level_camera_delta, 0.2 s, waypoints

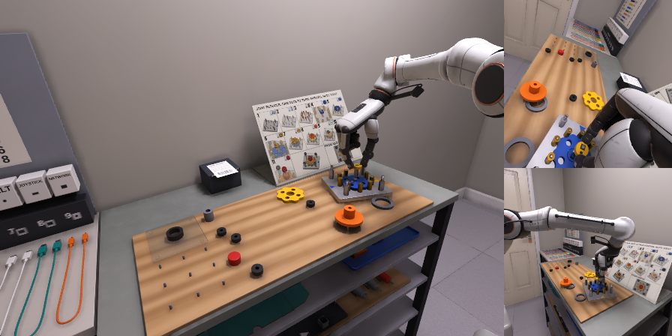R 302 354 759, 3 99 -13, -99 2 -10, 10, tips 22 43 176, 22 85 178, 9 64 89, -14 60 80, -31 60 72. Base. Camera 1257, -3 42 91, 100 8 0

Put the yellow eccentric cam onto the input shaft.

R500517500500500500490t501508498i501492498m500500500r501500501l501500500 B500500500
